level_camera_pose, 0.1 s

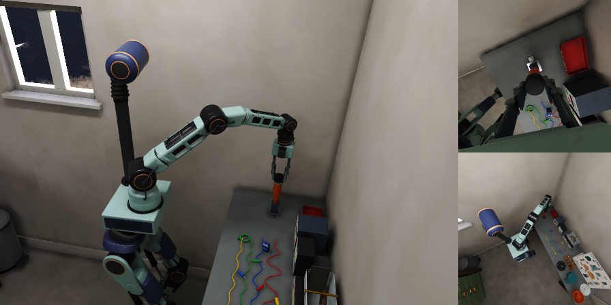R 280 962 1367, 0 100 -1, 96 0 -29, 41. Base. Camera 1186, 2 52 85, 100 -4 0
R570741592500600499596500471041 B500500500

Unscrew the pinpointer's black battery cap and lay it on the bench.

R570741592499600500598501518032
